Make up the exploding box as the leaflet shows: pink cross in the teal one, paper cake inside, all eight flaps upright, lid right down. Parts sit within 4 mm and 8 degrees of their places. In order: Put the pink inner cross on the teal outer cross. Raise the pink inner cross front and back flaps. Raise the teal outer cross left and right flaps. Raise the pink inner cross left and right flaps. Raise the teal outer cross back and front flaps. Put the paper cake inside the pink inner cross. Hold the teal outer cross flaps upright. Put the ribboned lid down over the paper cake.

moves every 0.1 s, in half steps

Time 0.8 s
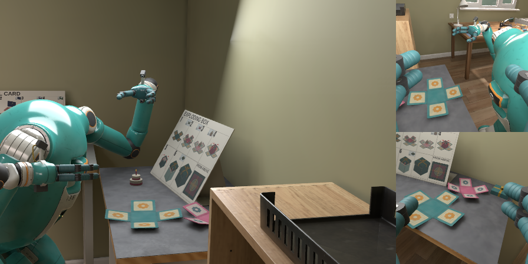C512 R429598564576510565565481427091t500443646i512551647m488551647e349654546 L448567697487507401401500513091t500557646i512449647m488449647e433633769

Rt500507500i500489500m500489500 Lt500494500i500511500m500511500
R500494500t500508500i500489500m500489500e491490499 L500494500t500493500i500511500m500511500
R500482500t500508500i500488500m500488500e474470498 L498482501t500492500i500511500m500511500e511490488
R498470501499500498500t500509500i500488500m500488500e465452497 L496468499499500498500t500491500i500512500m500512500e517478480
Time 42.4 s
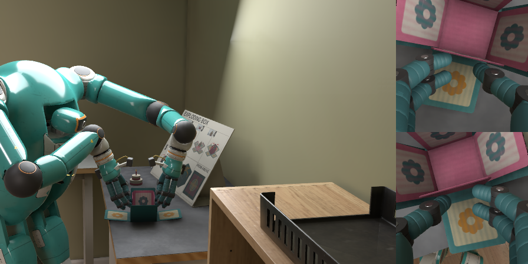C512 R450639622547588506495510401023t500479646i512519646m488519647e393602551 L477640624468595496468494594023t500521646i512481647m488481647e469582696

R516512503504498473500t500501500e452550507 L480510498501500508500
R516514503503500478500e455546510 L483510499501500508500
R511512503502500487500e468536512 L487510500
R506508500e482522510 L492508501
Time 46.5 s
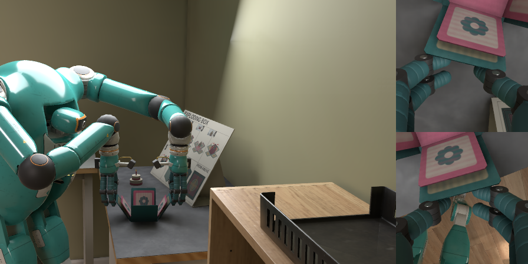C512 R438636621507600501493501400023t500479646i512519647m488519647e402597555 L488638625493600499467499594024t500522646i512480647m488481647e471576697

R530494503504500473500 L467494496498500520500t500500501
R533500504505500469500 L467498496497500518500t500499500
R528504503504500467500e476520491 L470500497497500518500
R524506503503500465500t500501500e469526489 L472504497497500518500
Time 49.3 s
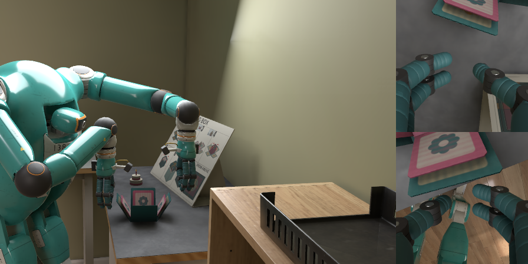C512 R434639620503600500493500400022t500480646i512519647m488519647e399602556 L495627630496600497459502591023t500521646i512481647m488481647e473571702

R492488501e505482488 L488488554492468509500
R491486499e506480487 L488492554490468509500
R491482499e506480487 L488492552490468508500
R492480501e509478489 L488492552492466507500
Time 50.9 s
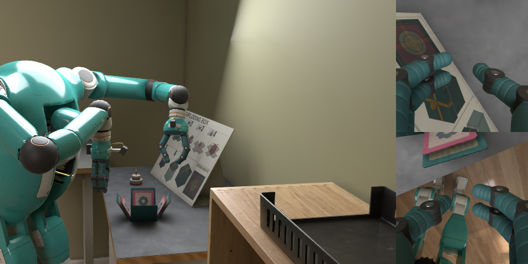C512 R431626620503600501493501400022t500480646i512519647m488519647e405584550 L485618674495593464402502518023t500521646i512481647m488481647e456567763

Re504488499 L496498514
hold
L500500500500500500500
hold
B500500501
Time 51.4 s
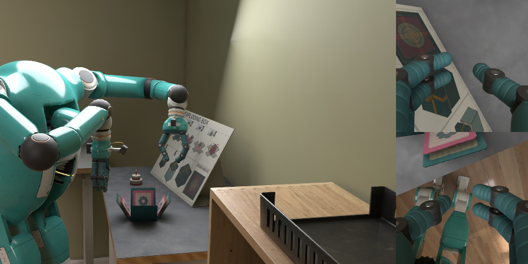C512 R431625620503600501493501400022t500480646i512519647m488519647e405583549 L484618677495593463401500512023t500521646i512481647m488481647e454566765

B501497507
B503492519
B505486532
B507480544
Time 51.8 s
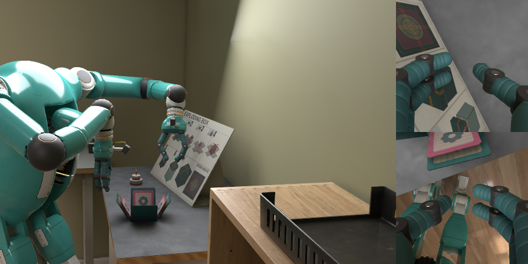C512 R433625620503600501498501400022t500480646i512519647m488519647e411583548 L483618680497593462400500507023t500521646i512481647m488481647e449566767

B509475555
B511472564
B512470570
B513468574
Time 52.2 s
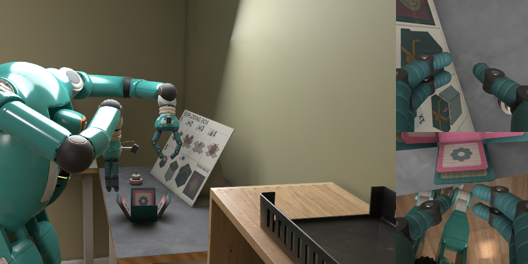C512 R439625621503600501517501401022t500480646i512519647m488519647e431583547 L478618689505593462401500488023t500521646i512481647m488481647e428566768

B513468575
B513468574
B512470570
B510472564
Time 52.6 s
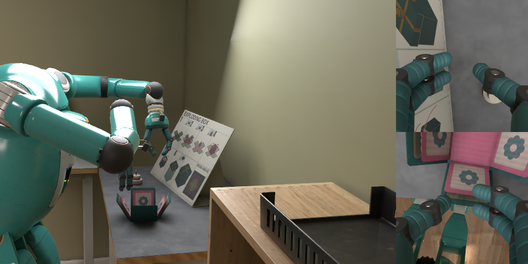C512 R447625624502600502538501408022t500480646i512519647m488519647e456583550 L469618698513593464406500467023t500521646i512481647m488481647e403566765

B509476556
B507481546
B505486534
B503491520
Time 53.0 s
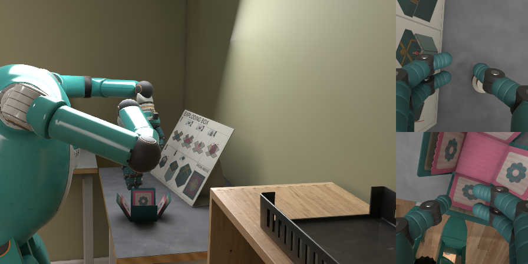C512 R451625627502600502551501414022t500480646i512519647m488519647e471583554 L463618704518593467411500454023t500521646i512481647m488481647e387566760

B501496508
hold
hold
hold
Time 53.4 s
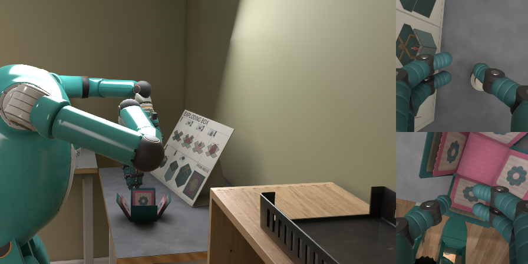C512 R451625627502600502552501415022t500480646i512519647m488519647e472583555 L462618704518593467412500452023t500521646i512481647m488481647e386566759

hold
R501500497 L500500500500502500500i500499500
R506498494502496499500 L498502501502510499500t500502500i500498500m500498500
R511498488504492499500 L496504501504518499500t500504500i500495500m500496500
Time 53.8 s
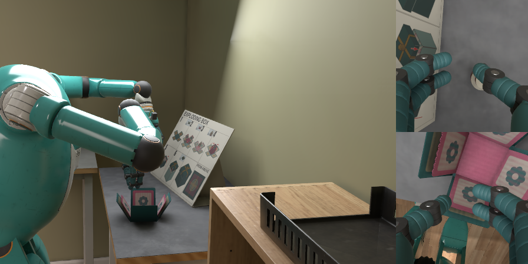C512 R452625626502600503554501416022t500480646i512519647m488519647e472582554 L462618704517593467411501455024t500521646i512481647m488480647e386567759

R518496479503486497500 L494506500506528498500t500505500i500495500m500495500
R523494474505482496500 L492506501506534498500t500503500
R526494470507482496500 L492506501507536496500t500505500i500494500m500494500
R528496470507480496500 L492506502507536496500i500496500m500496500
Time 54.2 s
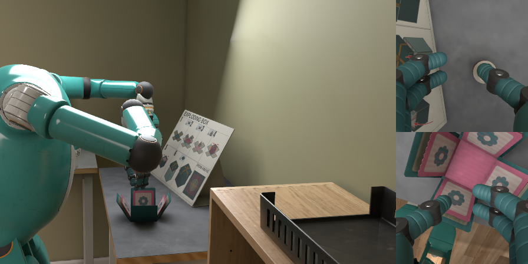C512 R457624621504600507563503423022t500480646i512519647m488519647e471580545 L460619704511594468403504477034t500526646i512475647m488475647e388567758

R527494468505478496500 L490506501508536498500t500506500i500494500m500494500
R527494468505480496500 L492508501508536498500t500503500i500497500m500497500
R527494468507480496500 L492508501508536498500t500504500i500496500m500496500
R529494467507480496500 L492508502508536498500t500503500i500496500m500497500
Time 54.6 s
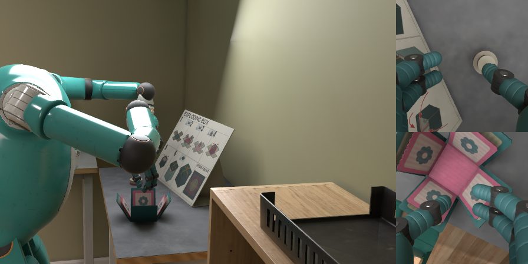C512 R462623616505599512573504432022t500480646i512519647m488519647e467578533 L458621705506595470400506501043t500531646i512470647m488470647e390568758

R529494467507480496500 L492506501508536498500t500503500m500497500
R528496470507478496500 L490506501506538498500
R528496470505478496500 L492506501506538498500
R529494467505480496500 L492508501507536496500
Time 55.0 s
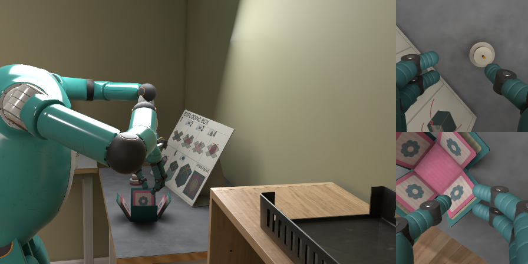C512 R469622608506598519584505447022t500480646i512519647m488519647e463574523 L456622705499597474406508533049t500534646i512467647m488467647e392569757

R529494467507480496500 L492508501507536496500
R527494468507480496500 L490506501508536498500
R528494470507480496500 L490506501508536498500
R528494470507480496500 L492508501508536498500
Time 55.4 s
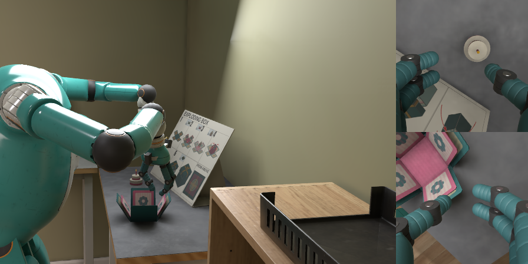C512 R475621602505597525592505460022t500480646i512519647m488519647e457571513 L454624705495598481419508558050t500534646i512467647m488467647e393570756

R527496468507480496500 L492508501506536498500
R527494468506478494500 L492506501506536498500
R527494468504478494500 L490506501508536498500
R530494469505480496500 L490508501508536498500
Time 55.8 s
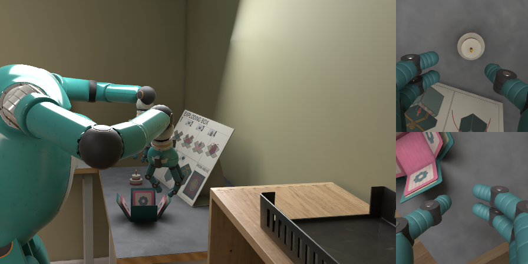C512 R481620596505595530596503474022t500480646i512519647m488519647e451567507 L452625706493599486435506576050t500534646i512467647m488467647e395570756

R530496469507480496500 L491508499507536496500
R528494470507480496500 L491506499507536496500
R524494471505482496500 L490506501508536498500
R523496474505484496500 L490506501506534498500
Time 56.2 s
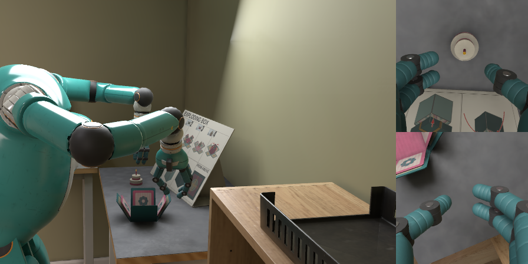C512 R487618589502593536600501490022t500480646i512519647m488519647e447565503 L449627706493600495461502592050t500534646i512467647m488467647e395570756

R517498480503486497500 L494506500506528498500
R511498488502490499500 L496504499504520499500
R506498494 L498502501502510499500
hold
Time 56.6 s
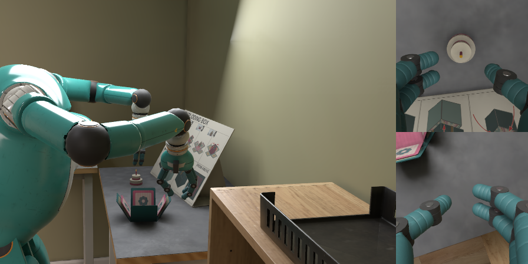C512 R490618586500593538600500498022t500480646i512519647m488519647e446565502 L448628706493600498476500597050t500534646i512467647m488467647e396570755

hold
hold
L497524499
L497546497
L497556499
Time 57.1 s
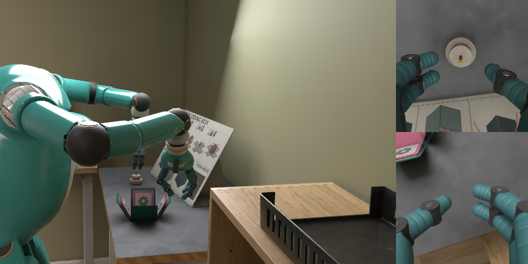C512 R490618586501593537600500497022t500480646i512519647m488519647e446565502 L448633706493600498476500597050t500534646i512467647m488467647e395573755

L498552501
L497544499
L499534498e499510498
L500520500
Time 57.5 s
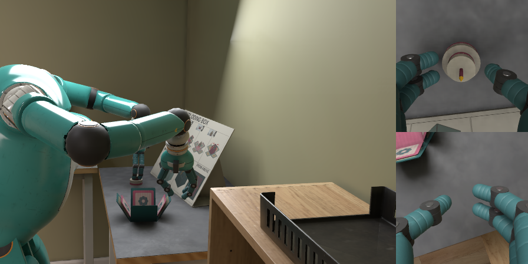C512 R490618586501593537600500497022t500480646i512519647m488519647e446565502 L447643706493600498476500597050t500534646i512467647m488467647e395577754

hold
hold
Lt500496500i500505500m500504500
Lt500488500i500512500m500512500
Lt500488500i500512500m500512500
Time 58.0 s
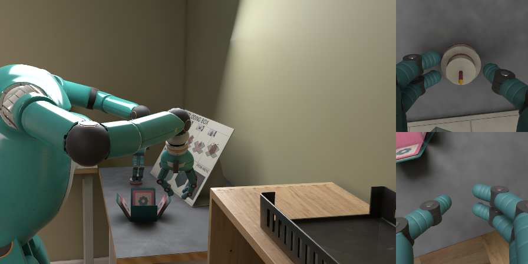C512 R490618586501593537600500497022t500480646i512519647m488519647e446565502 L448643706493600499476500597042t500530646i512471647m488471647e395577754

Lt500488500i500512500m500512500
Lt500496499i500503499m500503499
Lt500494498i500504499m500504499
hold
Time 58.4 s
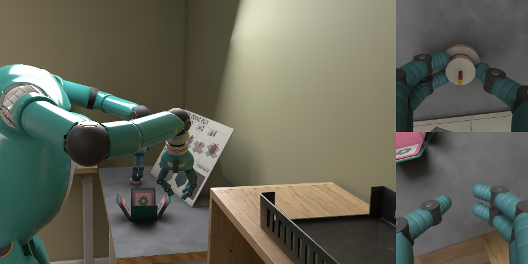C512 R490618586501593537600500497022t500480646i512519647m488519647e446565502 L448643706493600499476500597026t500522646i512479647m488478647e395577754

Lt500494498i500505499m500506499
hold
hold
L500474500
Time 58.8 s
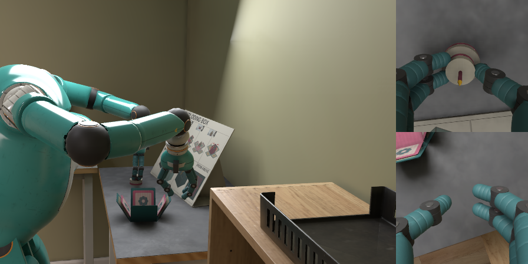C512 R490618586501593537600500497022t500480646i512519647m488519647e446565502 L447643706493600499476500597025t500521645i512480647m488479647e395577754

L500444500
L501424497
L503420489500502500500
L508432461
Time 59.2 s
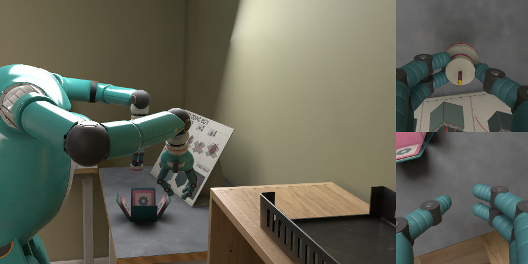C512 R490618586501593537600500497022t500480646i512519647m488519647e446565502 L448627704494600499477500597024t500521645i512480647m488479647e396570755

L513452431500504500500
L519476410
L520492399500504500500
L518500395500504500500
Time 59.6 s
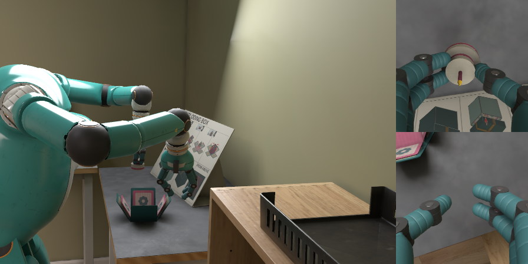C512 R490618586501593537600500497022t500480646i512519647m488519647e446565502 L452622684494600499480500598024t500521645i512480647m488479647e411573747

L520502395498504501500e582504435
L518502395498504501500e579488432
L519500397500504500500e572494424
L520500395500504500500e567504415
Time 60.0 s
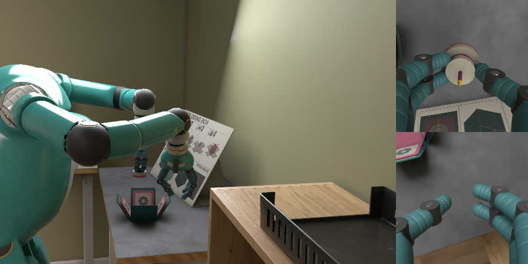C512 R490618586501593537600500497022t500480646i512519647m488519647e446565502 L456623661493600499483500598024t500521645i512480647m488479647e429573731

L520500395500504500500
L518502395497504499500
L518500395497504499500
L519500397499504498500
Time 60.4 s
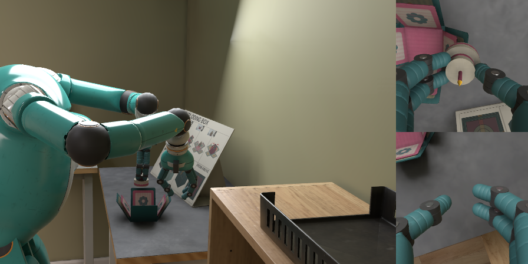C512 R490618586501593537600500497022t500480646i512519647m488519647e446565502 L460623641493600499485500599024t500521645i512480647m488479647e440574711

L518500401499504498500
L515500417
L511502442500502500500
L505500471
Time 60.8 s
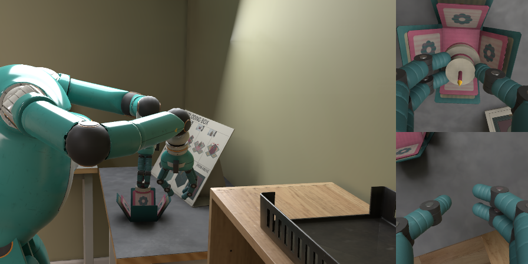C512 R490618586501593537600500497022t500480646i512519647m488519647e446565502 L463623622493600500488499599024t500521645i512480647m488479647e446573694

L501500491
L500500500497500499500
hold
hold
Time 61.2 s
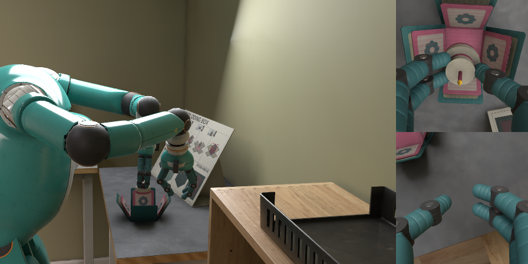C512 R490618586501593537600500497022t500480646i512519647m488519647e446565502 L463623622493600499488501599024t500521645i512480647m488479647e446573693

L503520503
L504542507
L502556506
L501558502
